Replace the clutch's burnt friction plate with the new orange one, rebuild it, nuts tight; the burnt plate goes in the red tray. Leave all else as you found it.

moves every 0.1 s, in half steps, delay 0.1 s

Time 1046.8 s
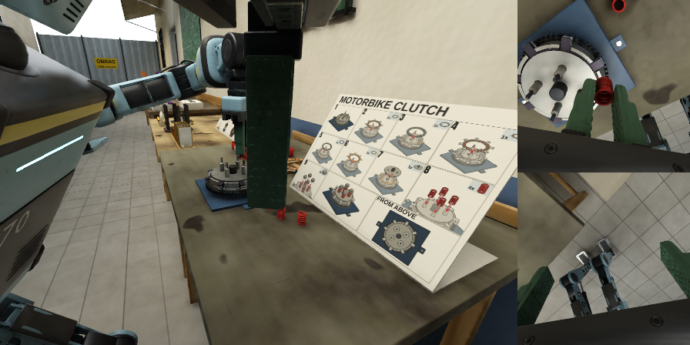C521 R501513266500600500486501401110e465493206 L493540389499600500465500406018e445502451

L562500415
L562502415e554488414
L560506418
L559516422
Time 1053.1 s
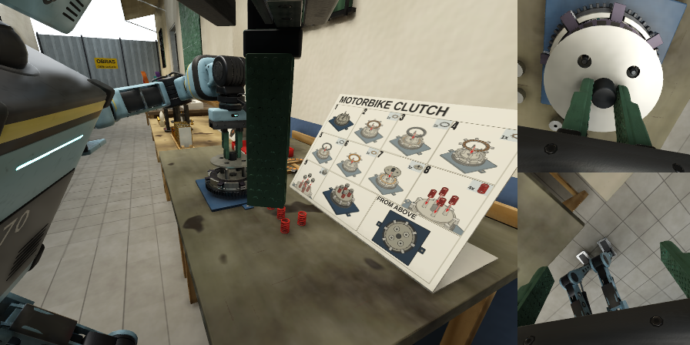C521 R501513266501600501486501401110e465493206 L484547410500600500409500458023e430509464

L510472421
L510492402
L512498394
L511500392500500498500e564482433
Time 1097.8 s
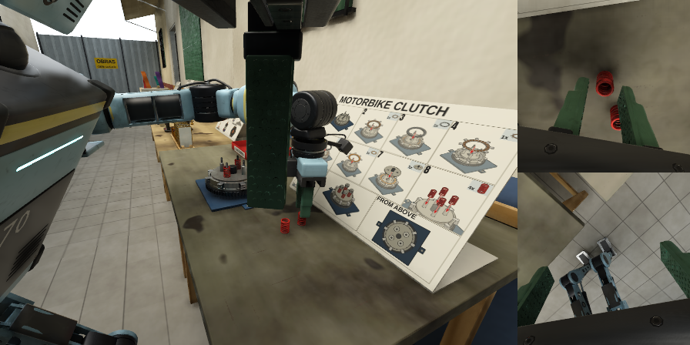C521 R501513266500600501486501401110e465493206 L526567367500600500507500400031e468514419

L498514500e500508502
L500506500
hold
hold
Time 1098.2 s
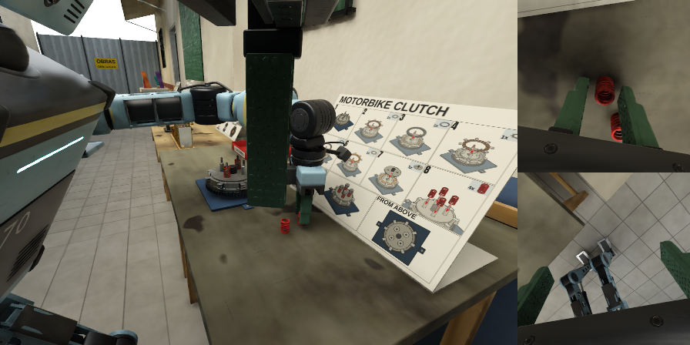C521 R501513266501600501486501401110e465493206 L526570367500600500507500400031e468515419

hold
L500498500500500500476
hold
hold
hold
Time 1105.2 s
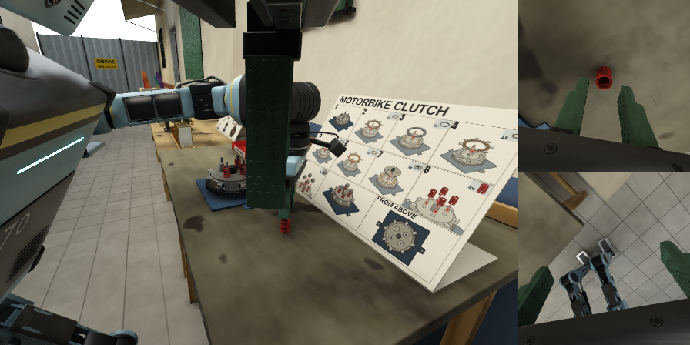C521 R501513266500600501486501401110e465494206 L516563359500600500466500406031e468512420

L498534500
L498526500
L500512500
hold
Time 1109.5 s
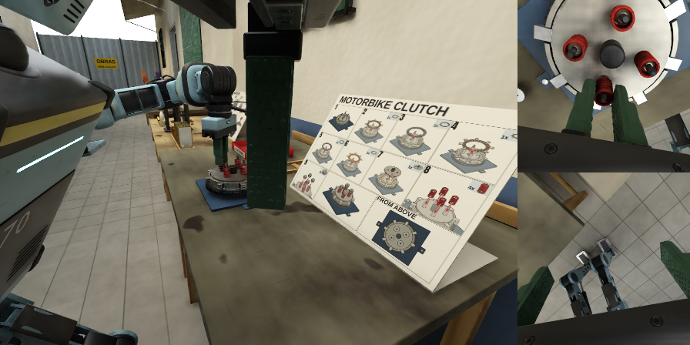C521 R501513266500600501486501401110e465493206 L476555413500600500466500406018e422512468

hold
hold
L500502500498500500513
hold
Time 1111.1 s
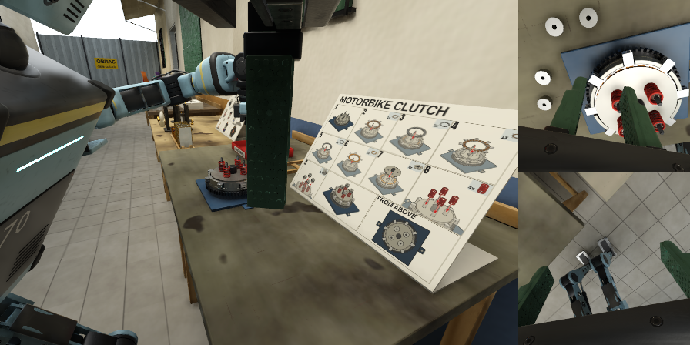C521 R501513266500600501486501401110e465493206 L497546427499600500501500400035e430508464

L562544536502470498500
L536562522502468498500
L517566510502468498500
L504552504502468498500
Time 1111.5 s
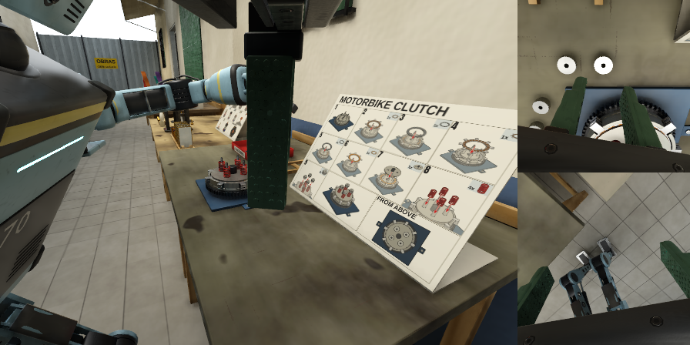C521 R501513266500600501486501401110e465493206 L508556433499600500524500403035e437512460

L500530500500452498500e494506505
L500514500500420500500e500498500
L500502500500422500500
L500500500500456500500
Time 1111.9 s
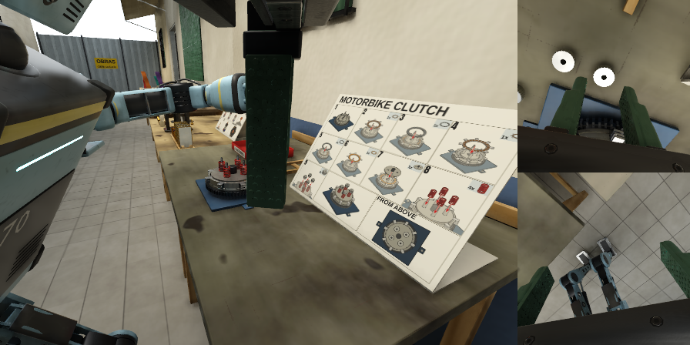C521 R501513266501600501486501401110e465493206 L509562433500600500564500423035e436514461

hold
hold
hold
L500524498
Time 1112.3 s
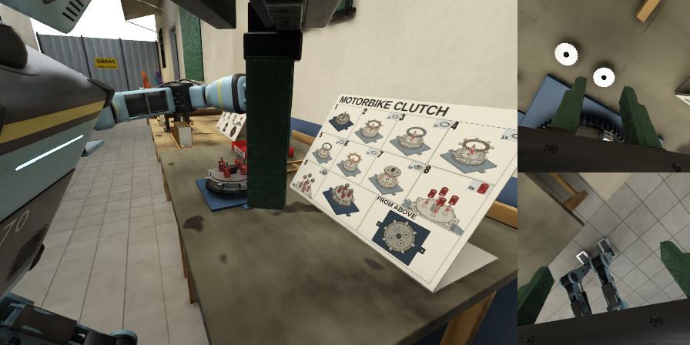C521 R501513266500600501486501401110e465493206 L509562433500600500572500430035e436514461

L500548498
L498554500
L500540500
L500522500
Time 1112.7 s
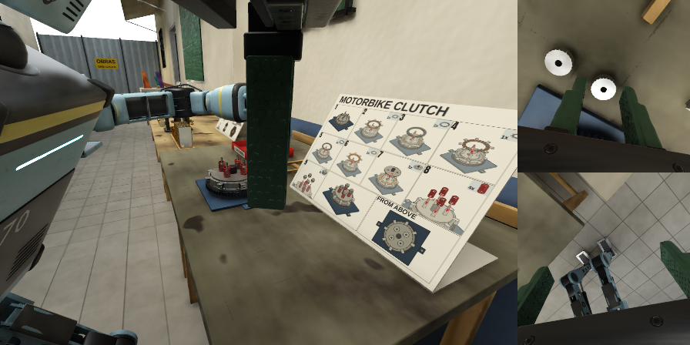C521 R501513266500600501486501401110e465493206 L509571433500600500572500430035e436518461

L500508498
hold
hold
L500500502500500500475
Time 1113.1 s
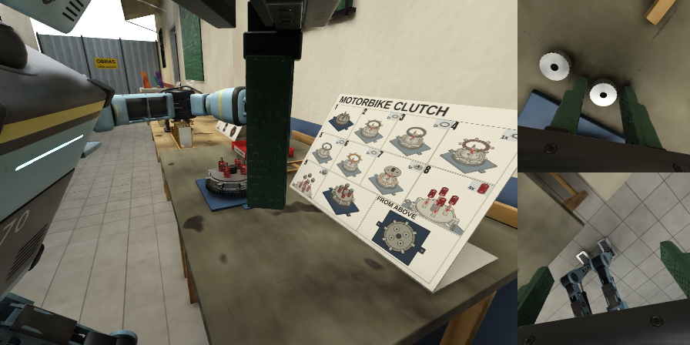C521 R501513266500600501486501401110e465493206 L509572433500600500572500430035e436519461

hold
L500500500
hold
hold
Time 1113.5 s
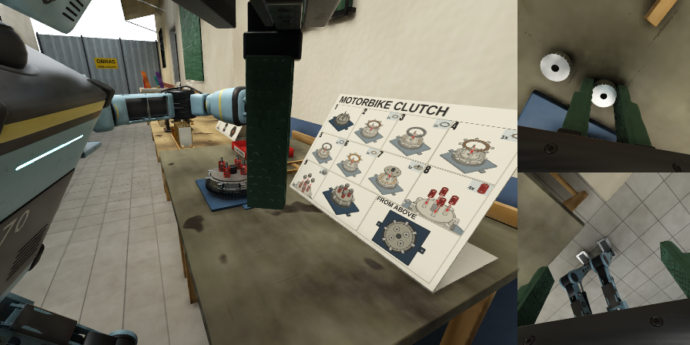C521 R501513266500600501486501401110e465493206 L509572433500600500572500430022e436519461

hold
L500478500500486500500
L500452500500470500500
L500424500500464500500e502462498
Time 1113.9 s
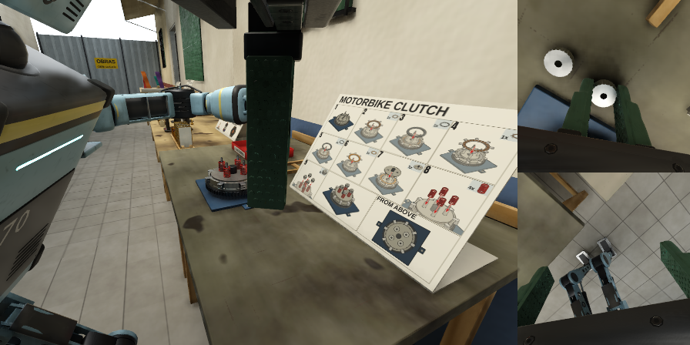C521 R501513266500600501486501401110e465493206 L509569433500600500577500436022e436519461

L498408498500464500500
L487400489502464500500
L472406479500464500500
L444438463500464500500
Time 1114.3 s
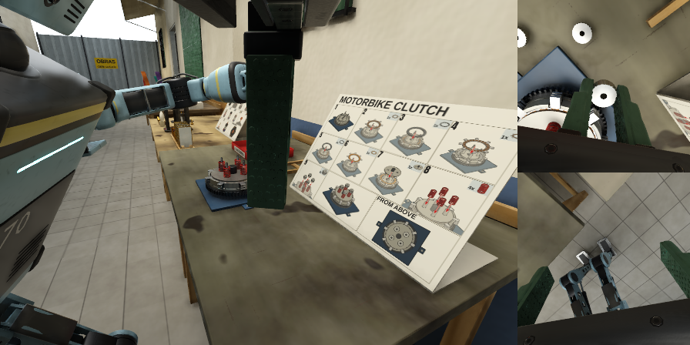C521 R501513266500600501486501401110e465493206 L507550432500600500591500459022e436511461

L423470451500464502500e466486520
L416490446500464502500e466492520
L425502451498464502500e470496517
L453518469498464500500
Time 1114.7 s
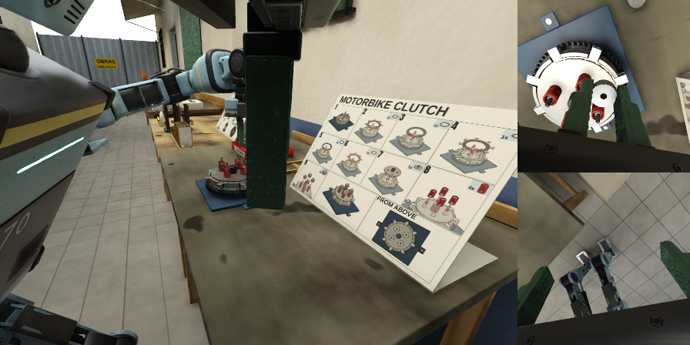C521 R500513266500600501486501401110e465494206 L491544421500600501599500485022e430507464

L479530486498460500500
L496524496500432502500
L500508498500412502500
L500500498500438500500
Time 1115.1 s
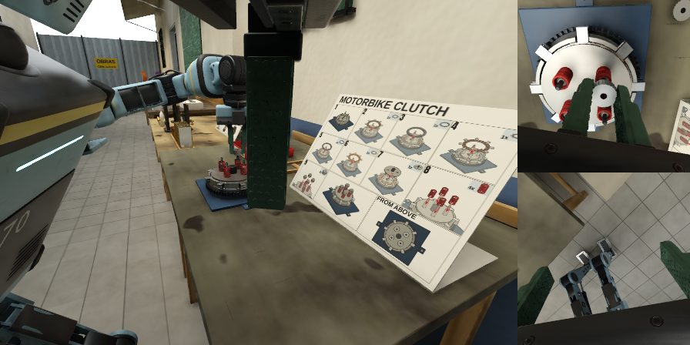C521 R501513266500600501486501401110e465493206 L487548419500600500596500526022e427508466

L500500500500476498500
hold
hold
L498500500
L498502502
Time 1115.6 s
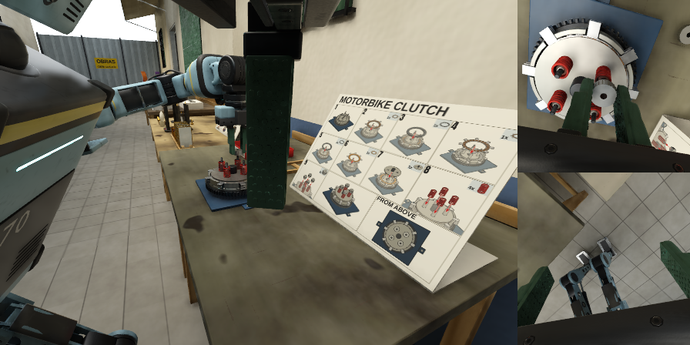C521 R501513266500600501486501401110e465493206 L487548418500600500590500544022e427508466

L498506502
L500510500e498496500
L500512500
L500512500
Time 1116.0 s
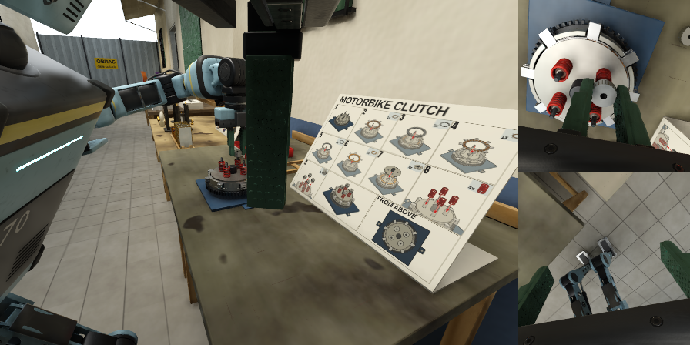C521 R501513266500600501486501401110e465493206 L486549419500600500590500544022e426508466

L500508500
L500506500
hold
hold
hold
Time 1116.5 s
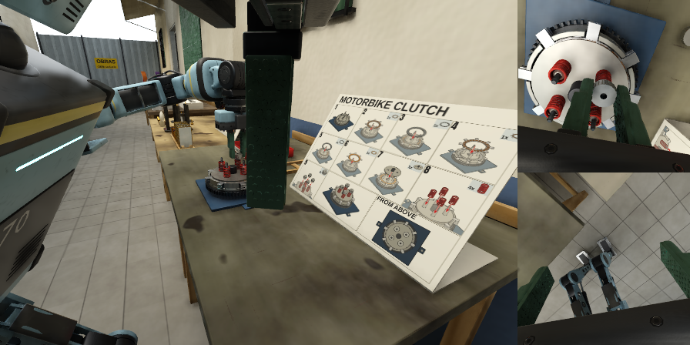C521 R501513266500600501486501401110e465493206 L487551419501600500590500544022e426508466

L498504500500546502500
L498504500500592502500
L500502500500612500500e500502500
L500502500500614500500
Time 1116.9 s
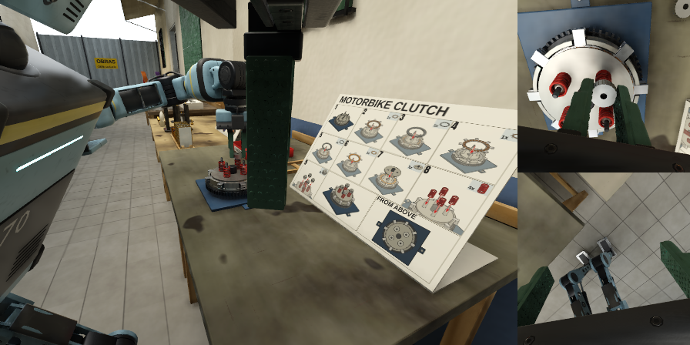C521 R501513266500600501486501401110e465493206 L487551419500600500600500503022e426509466

L500502500500614500500
L498502500500614502500
L498502498500612502500
L498502498498612500500e504504500
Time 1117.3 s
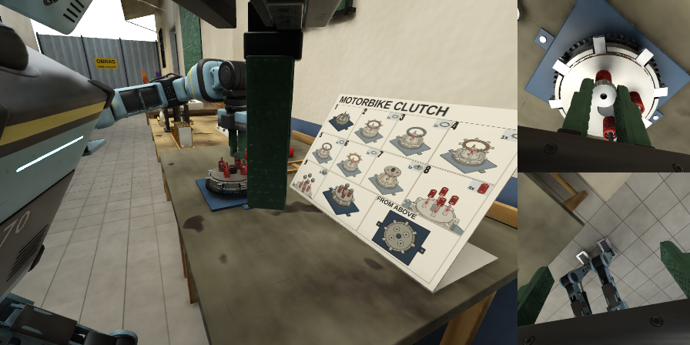C521 R501513266500600501486501401110e465493206 L487551419500600500569500428022e427511466

L498502498498614502500
L498502500500614502500
L498502500500614500500e498502502
L498502500500612500500
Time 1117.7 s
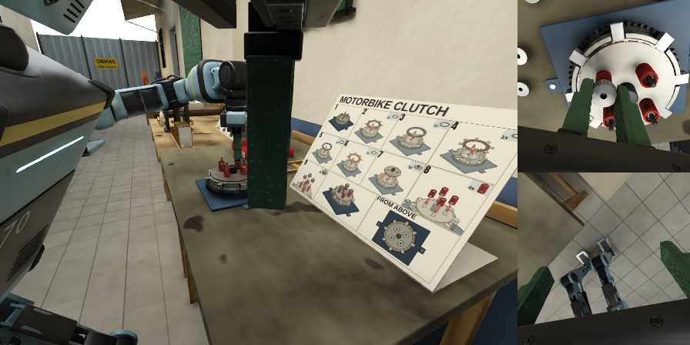C521 R501513266500600501486501401110e465493206 L487551418500600500492500400022e427512466

L498502500500612502500
L498502500500614502500
L498502500498614500500e500502500
L498502500498612500500
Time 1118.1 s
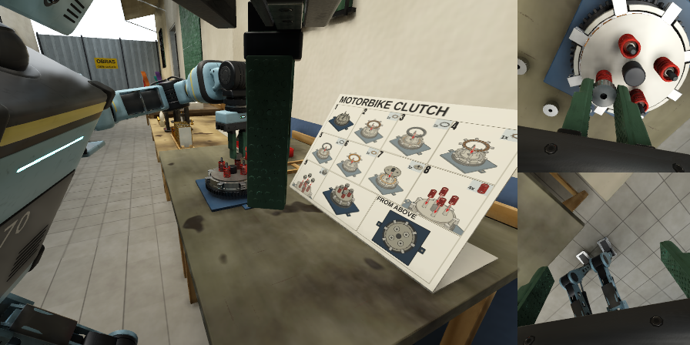C521 R501513266500600501486501401110e465493206 L487551418500600500420500440022e428513466

L498502500500612502500
L500502502500612502500
L500502502498612500500e500502500
L500502502498614500500
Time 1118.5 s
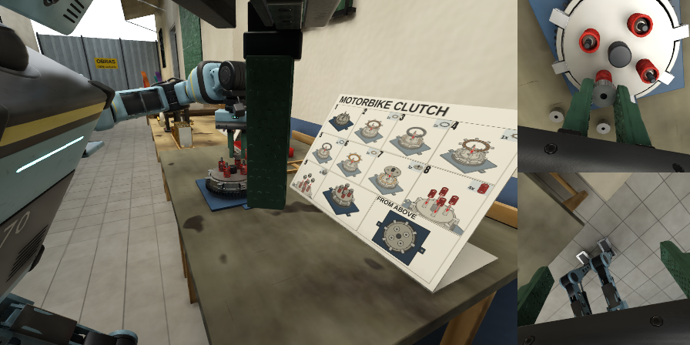C521 R501513266500600501486501401110e465493206 L487551418500600500402500518022e428514466

L500502502500614500500
L500502500500612500500e500500500
L500502500500612500500
L500502500500612500500
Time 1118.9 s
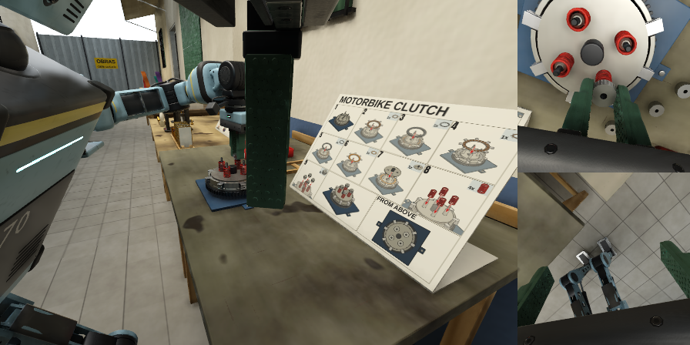C521 R501513266501600501486501401110e465493206 L487551418500600500448500585022e428514466

L500502500500612500500
L500502500498606500500
L500502500498568500500
hold
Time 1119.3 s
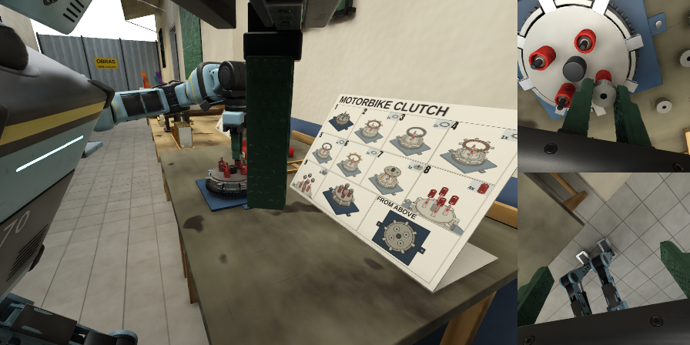C521 R501513266500600501486501401110e465493206 L486551418500600500523500597022e428516466

L502500500500504500500
hold
hold
L500502500500498500510
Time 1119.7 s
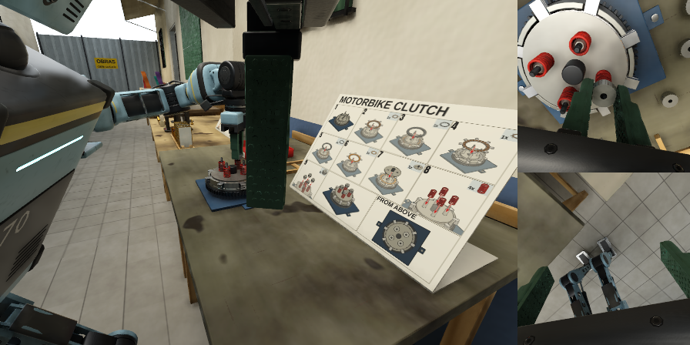C521 R500513266500600501486501401110e465493206 L486551418500600500527500596022e428516466

hold
hold
hold
L500498500500494500500e500494500
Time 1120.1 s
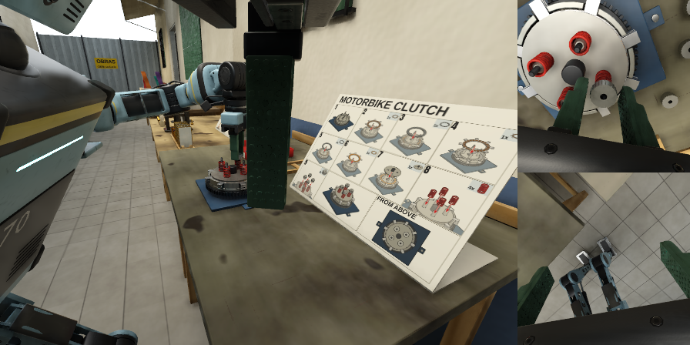C521 R501513266500600501486501401110e465493206 L487551418500600500527500596032e428517466

L500500500500454500500e502490498
L500500500500412500500
L500498500500392500500
L500500500500388500500e502494498
